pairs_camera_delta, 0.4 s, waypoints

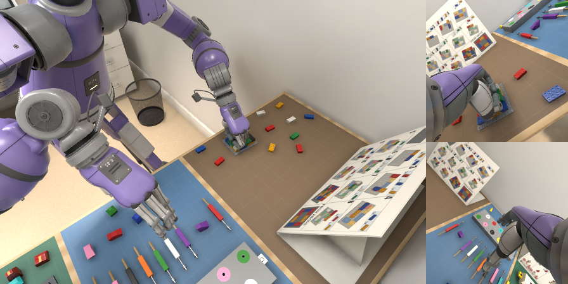R -125 117 479, 4 66 75, 85 37 -37, 96, tips 15 -12 123, 21 106 124, 4 106 125, -13 107 122. L 69 5 850, 5 68 73, -55 -59 58, 0, tips 18 -38 102, 19 -58 103, 6 -44 71, -10 -40 64. Base. Camera 655, -4 -66 -75

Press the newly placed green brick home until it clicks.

R: position x=+1 y=+0 z=+0 | L: position x=-1 y=+0 z=+2 rotation rx=+1.0 ry=-0.4 rz=+0.5 thumb thumb_x=+1 thumb_y=+0 thumb_z=+2 index index_x=+0 index_y=+1 index_z=+3 middle middle_x=+0 middle_y=+0 middle_z=-4 ring ring_x=+0 ring_y=+0 ring_z=-4 | base forward=+0 left=+0 turn_left=+0.0
